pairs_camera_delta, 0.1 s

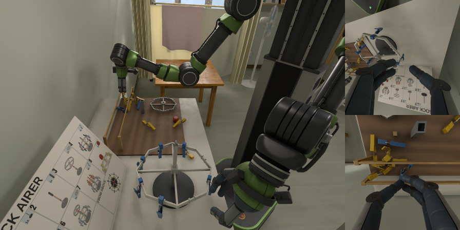R -278 -141 1075, -10 82 57, 14 58 -80, 0, tips 0 -5 145, 12 6 146, -12 5 147. L 101 191 431, -37 57 74, -27 69 -67, 28, tips 0 23 145, 12 -22 146, -12 -22 147. Base. Camera 662, 3 -81 -58

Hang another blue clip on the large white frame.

R: position x=-1 y=+0 z=+0 rotation rx=+0.0 ry=+0.1 rz=+0.0 thumb thumb_x=+0 thumb_y=+6 thumb_z=-3 index index_x=+0 index_y=-5 index_z=-2 middle middle_x=+0 middle_y=-6 middle_z=-2 | L: position x=+0 y=+0 z=+0 thumb thumb_x=+0 thumb_y=+0 thumb_z=+0 index index_x=+0 index_y=+0 index_z=+0 middle middle_x=+0 middle_y=+0 middle_z=+0 | base forward=+0 left=+0 turn_left=+0.0
